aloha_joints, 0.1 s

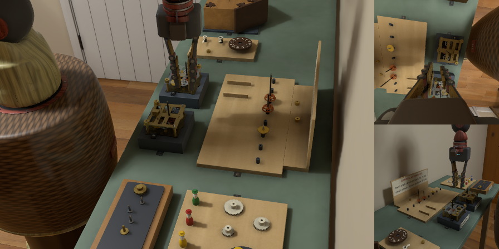R joints -7 -7 33 122 0 32 99, 390 48 125, -1 0 -100, -100 2 1, 20. Torso joints 211. Camera 499 -851 744, -10 76 -64, 100 6 -8
[-0.128, -0.114, 0.577, 2.129, 0.002, 0.555, 1.721, 0.15, 0.211]

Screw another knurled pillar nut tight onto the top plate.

[-0.102, 0.010, 0.553, 1.974, -0.005, 0.601, 1.307, 0.15, 0.211]
